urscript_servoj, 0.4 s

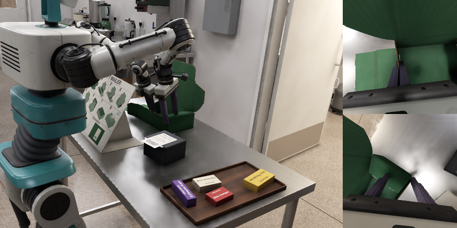R joints 110 17 -126 90 -83 55 -41, 543 -87 78, 25 2 -97, -91 -34 -24, 78. L joints 96 19 -121 78 -100 52 -113, 615 119 19, 38 0 -93, 0 -100 0, 2. Torso joints 387. Base. Camera -368 -1053 573, 65 68 -34, 74 -67 7
servoj([1.9197, 0.2997, -2.2026, 1.5758, -1.4503, 0.9552, -0.7127]) # right
rq_move(100) # right
servoj([1.6710, 0.3323, -2.1195, 1.3614, -1.7463, 0.9003, -1.9791]) # left
rq_move(250) # left
set_torso([0.387])
set_base([0.000, 0.000, 0.0000])

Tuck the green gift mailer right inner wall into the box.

servoj([1.8729, 0.3793, -2.1623, 1.5433, -1.4300, 0.9288, -1.1136]) # right
rq_move(102) # right
servoj([1.6426, 0.3249, -2.1198, 1.3276, -1.7209, 0.8924, -2.0220]) # left
rq_move(255) # left
set_torso([0.386])
set_base([0.000, 0.000, 0.0001])
